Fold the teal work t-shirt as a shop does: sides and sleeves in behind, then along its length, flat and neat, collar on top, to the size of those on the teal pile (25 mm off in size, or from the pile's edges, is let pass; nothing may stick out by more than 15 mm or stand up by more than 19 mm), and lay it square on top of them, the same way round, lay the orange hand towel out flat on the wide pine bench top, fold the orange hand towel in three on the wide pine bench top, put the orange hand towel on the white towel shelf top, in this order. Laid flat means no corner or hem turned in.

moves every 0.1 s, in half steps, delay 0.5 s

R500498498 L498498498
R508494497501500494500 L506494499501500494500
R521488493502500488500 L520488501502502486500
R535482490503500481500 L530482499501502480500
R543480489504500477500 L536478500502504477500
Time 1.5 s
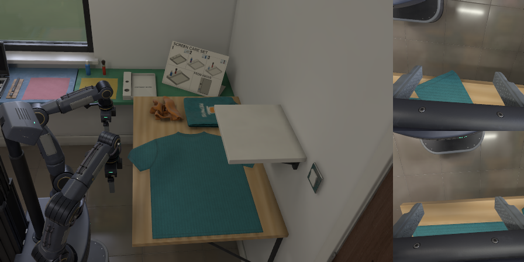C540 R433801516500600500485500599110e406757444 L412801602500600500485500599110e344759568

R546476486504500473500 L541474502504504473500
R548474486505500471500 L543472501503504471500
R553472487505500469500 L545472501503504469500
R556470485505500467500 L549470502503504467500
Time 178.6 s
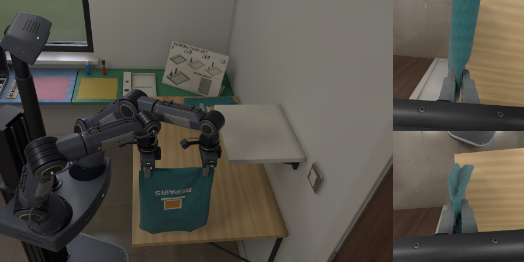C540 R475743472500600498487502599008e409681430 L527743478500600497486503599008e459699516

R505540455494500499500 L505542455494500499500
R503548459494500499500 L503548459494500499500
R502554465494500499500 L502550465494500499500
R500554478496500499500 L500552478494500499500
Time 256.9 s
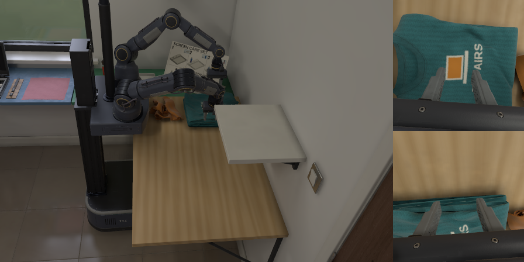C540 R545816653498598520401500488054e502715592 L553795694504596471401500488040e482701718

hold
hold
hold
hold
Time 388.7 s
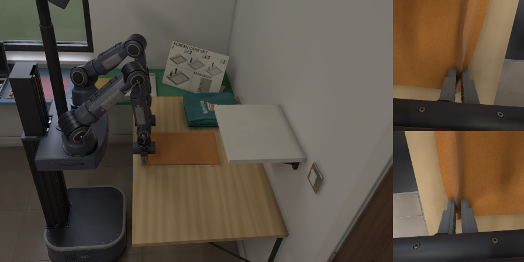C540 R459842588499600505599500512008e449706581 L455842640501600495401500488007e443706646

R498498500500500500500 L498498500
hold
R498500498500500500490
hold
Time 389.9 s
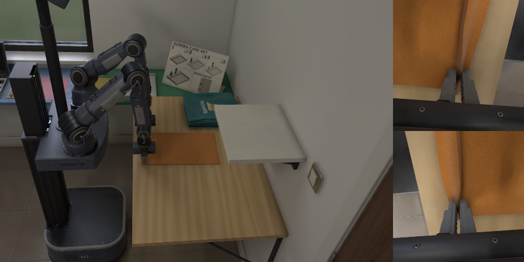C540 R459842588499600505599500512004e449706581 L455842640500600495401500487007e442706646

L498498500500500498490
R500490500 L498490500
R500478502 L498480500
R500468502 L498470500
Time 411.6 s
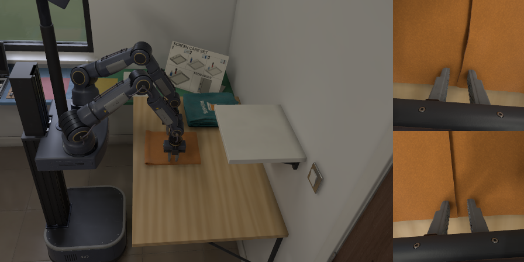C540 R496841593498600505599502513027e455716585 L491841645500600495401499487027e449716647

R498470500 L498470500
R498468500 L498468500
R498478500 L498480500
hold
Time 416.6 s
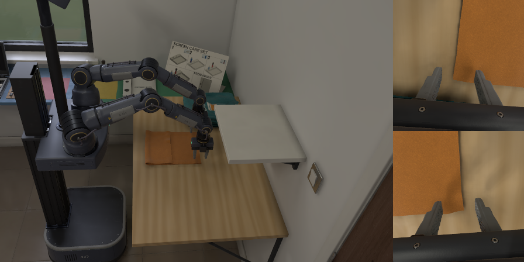C540 R532836597499600505599500512050e465738583 L527836649501600495401501487050e458738649

R492518499 L492520499501500504500
R494514499500500502500 L494514501500500502500
R496508499 L496508501
hold
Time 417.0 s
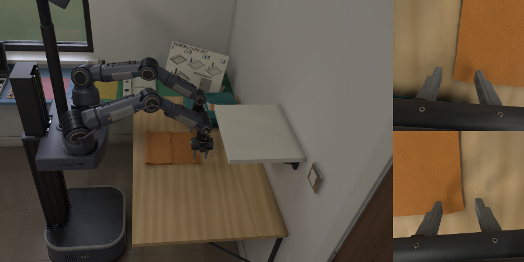C540 R531838597498600505599501512050e466739583 L526838649500600495401499488050e458740649

R498504498500500500496 L498502498500500500496
R496504499 L496502499
R494502499500500500496 L494502499500500500496
R491502497 L492502499
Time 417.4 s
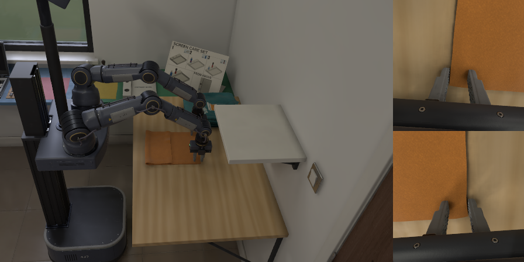C540 R530842597496600505599504512028e466742583 L525842649498600495401497487028e459743650

R491502497500500500495 L492502499500500500494
R492502499 L491502497
R492502499500500500496 L491502497500500500495
R491502497 L492502499
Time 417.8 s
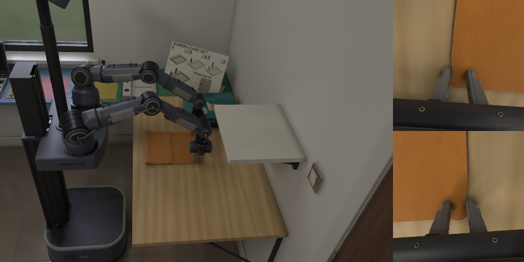C540 R529842597496600505599504512021e466742583 L525842649498600494401497487021e459743650

R491502497500498500494 L492502501500500500494
R489502498500498500494 L490502502500500500494
R489502498 L488502500
R489502498
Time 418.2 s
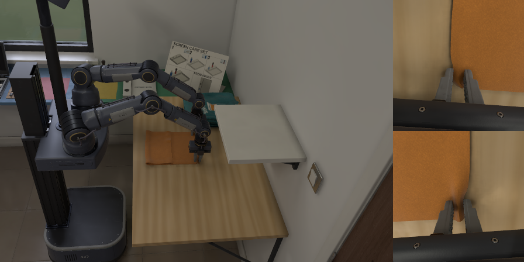C540 R529842597496600505599503512012e466740583 L524842649498600494401497487013e458741649

hold
R496502499498500502490
hold
R496502499500500500500
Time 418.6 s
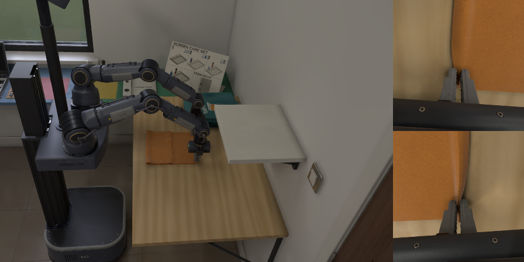C540 R527842597496600505599503513005e465739583 L523842648498600494401498487006e458740649

hold
hold
R489484498500500498500 L488484500
R481466497 L482466499
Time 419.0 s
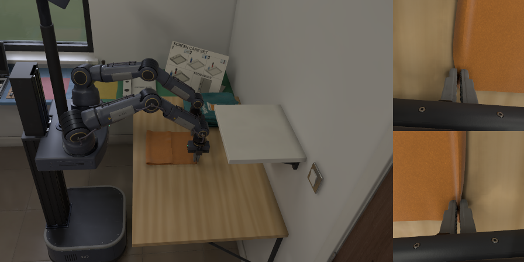C540 R527842597495600505599504513004e465739583 L523842648498600494401498487005e458739649

R477454498499500496500 L477454498501500496500
R473450494 L473450498
R469448495502500498500 L467448497502500498500
R463448496502500498500 L463448496500500498500
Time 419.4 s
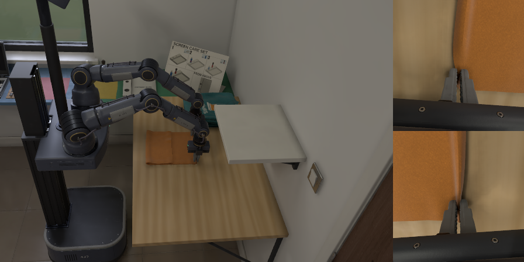C540 R527842597496600505599503513004e465737583 L522842648498600494401497487005e458738649

R454448493 L454448493500500498500
R446448493 L446448493
R440456491 L440458491
R434466490 L434466492
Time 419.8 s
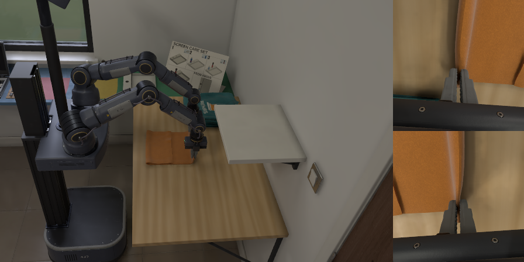C540 R522832596498600505599501513004e460724583 L517832648500600495401499487005e453724648

R429478489 L430478491
R425486490 L423488490
R425500490 L423500490
R425512490 L426510492
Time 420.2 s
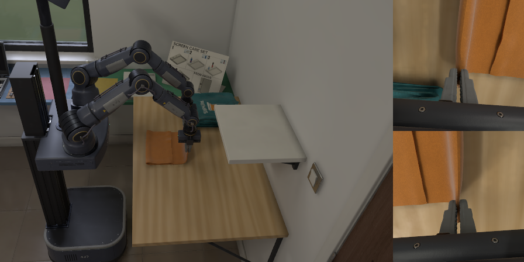C540 R511821595499600506599500513004e451709582 L507821646502600495401501487005e445709648

R434520490 L434520492
R440524491 L438526492
R448530494 L448530492
R452536494 L454536493
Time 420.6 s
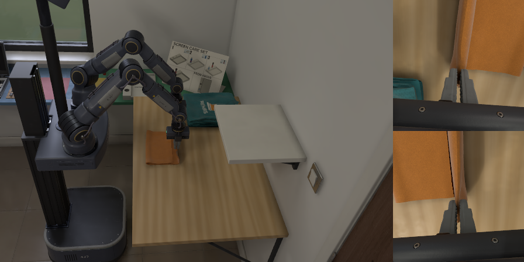C540 R496817593499600506599500513004e443699581 L491817645501600495401501487005e437699647

R463534494 L465534496
R473530496 L473530496
R479526497 L477526498
R483524497 L482524499
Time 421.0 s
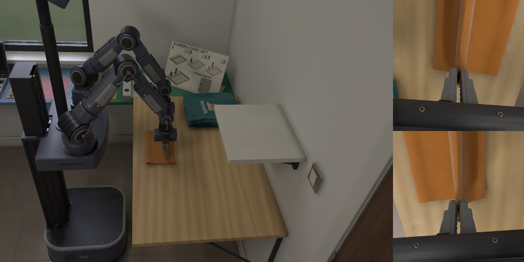C540 R482822591499600505599500513004e441697581 L477822643501600495401501487005e435697646

R486520498 L486522498
R489516498 L492516499
R496508499 L496508499
R498502498
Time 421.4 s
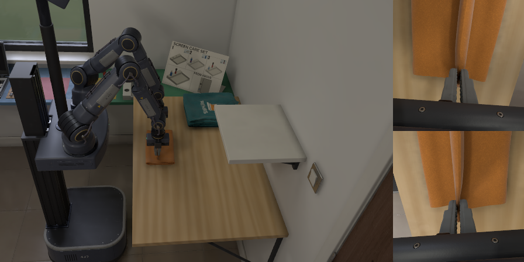C540 R475830590499600505599500513004e444700581 L470830642501600495401500487005e437700646

hold
hold
R490498500 L490498500
R482500499500500500526 L484498499500500500525
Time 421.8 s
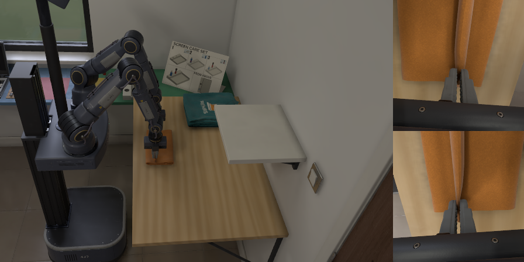C540 R472834590499600505599500513004e446702581 L468834642501600495401500487005e439702646

R481500497 L482498499
R485498496500500500540 L486498498500500500540
R488496498500500498540 L488498498500500500540
R486496500500500498532 L488498498500500500540
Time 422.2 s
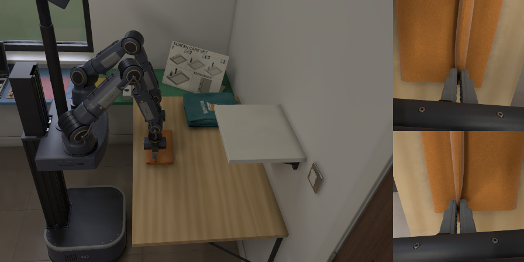C540 R472834589499600505599500513004e446702581 L467834642501600495401500487005e439702646

R488496500 L488496498
R489496498 L489494498
hold
hold
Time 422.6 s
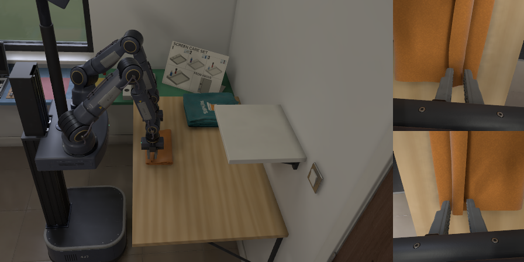C540 R469834589499600505599500513039e445701581 L464834641501600495401500487030e438701646

L498500500
R498498500
hold
hold
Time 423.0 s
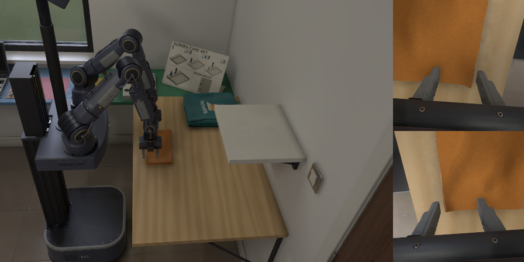C540 R467833589500600505599500513056e444700581 L463833641501600495401500487055e438700646

R522498498500500500524 L515498508500500500524
R544498499500500500540 L533496517500500500540
R543498501500500502540 L537498514500500500540
R533498503500500500540 L534498509500500500540
R527502504500500498538 L529500505502500500532
R521506503 L525506502
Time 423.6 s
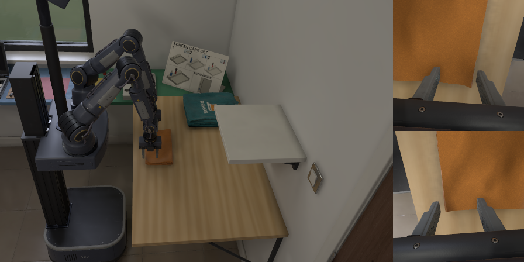C540 R469833589500600505599500513056e444700581 L464833642501600495401500487055e438701646

R512514500 L516514499500500498500
R506520501500500500500 L508520501
R500522502 L500522502
R498524500 L498524500
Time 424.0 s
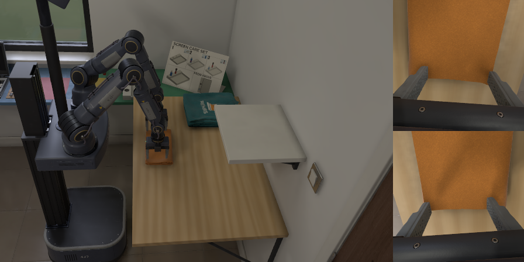C540 R477833589499600505599500513100e446703582 L472833644501600495401500487106e440703647

R498520498 L500518498
R498514498 L498514498
R496510499
L496508501
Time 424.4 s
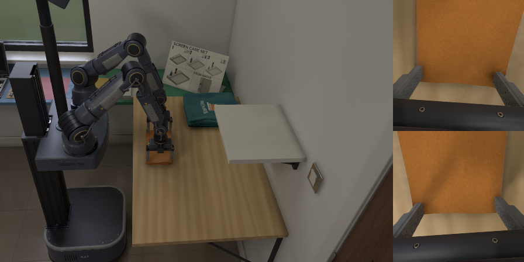C540 R479838590499600505599500513109e449707582 L474838644501600495401500487110e443707647

hold
hold
hold
R492504499 L488508500
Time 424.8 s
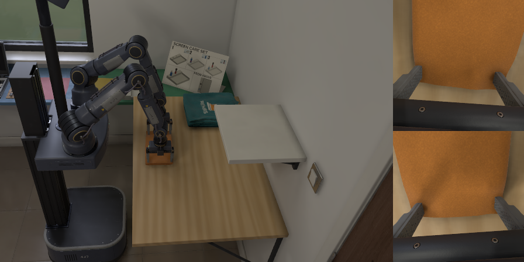C540 R479841590500600505599499513109e451709583 L475840644503600495401502487110e444708647

R486504498 L480508499
R475502498 L471508499
R469502497 L467506499
R465504496 L461504496
R465504494 L457504495
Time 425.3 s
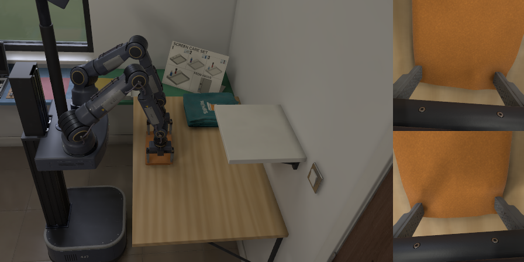C540 R479841590500600505599500512109e451709583 L475840644503600495401502488110e444708647

R463502494 L457504495
R465502494 L459504497
R469504495 L465504498
R473504496 L469504497
